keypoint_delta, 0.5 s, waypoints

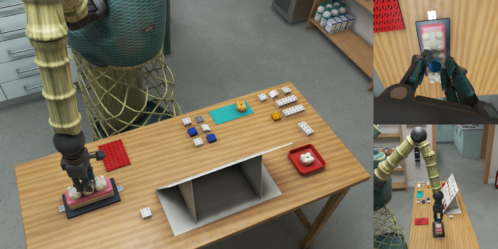R -325 1085 642, 0 100 0, 2 0 -100, 35. Base. Camera 1204, 1 77 64, 100 -1 0

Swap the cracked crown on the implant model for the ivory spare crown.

R500499501514501474486501526 B500500500
